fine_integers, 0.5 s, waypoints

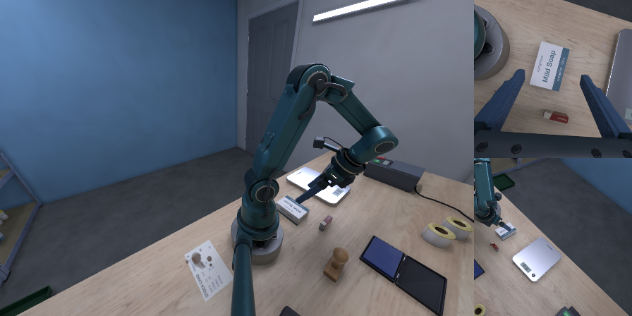R 147 104 113, -37 30 -88, 57 82 4, 80. Camera -13 -310 435, -12 88 -47, 99 14 0
14704,10396,11265,-7827,-25473,-2537,8000

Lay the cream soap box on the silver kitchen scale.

12270,11713,2796,-9715,-23538,-3064,8000
